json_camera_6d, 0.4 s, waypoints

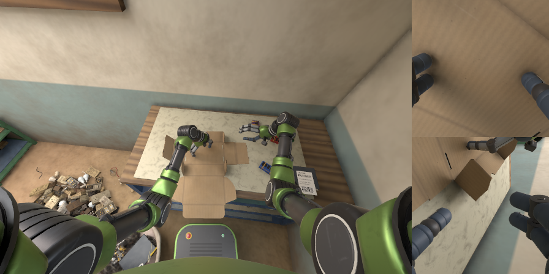R 213 -15 891, -87 7 48, -43 -58 -69, 60, tips 0 -39 145, 12 38 146, -12 38 146. L -24 77 950, 0 55 83, 89 -38 26, 92, tips 0 52 145, 12 -56 146, -12 -56 146. Base. Head 0 56. Camera 1718, 0 -56 -83
{"right": {"position": [0.213, -0.015, 0.891], "rotation": [-0.234, 0.808, -0.540, -0.427, -0.585, -0.690], "gripper": 0.060, "thumb": [0.000, -0.039, 0.145], "index": [0.012, 0.038, 0.146], "middle": [-0.012, 0.038, 0.146]}, "left": {"position": [-0.024, 0.077, 0.950], "rotation": [-0.463, -0.740, 0.488, 0.886, -0.384, 0.259], "gripper": 0.092, "thumb": [0.000, 0.052, 0.145], "index": [0.012, -0.056, 0.146], "middle": [-0.012, -0.056, 0.146]}, "base": [0.000, 0.000, 0.000], "head": [0.000, 0.979]}

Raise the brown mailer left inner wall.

{"right": {"position": [0.259, 0.051, 0.908], "rotation": [-0.179, 0.818, -0.547, -0.430, -0.565, -0.704], "gripper": 0.060, "thumb": [0.000, -0.040, 0.145], "index": [0.012, 0.037, 0.147], "middle": [-0.012, 0.038, 0.147]}, "left": {"position": [-0.024, 0.085, 0.958], "rotation": [-0.466, -0.736, 0.491, 0.885, -0.390, 0.256], "gripper": 0.090, "thumb": [0.000, 0.054, 0.146], "index": [0.012, -0.053, 0.147], "middle": [-0.012, -0.053, 0.147]}, "base": [0.000, 0.000, 0.000], "head": [0.002, 0.978]}
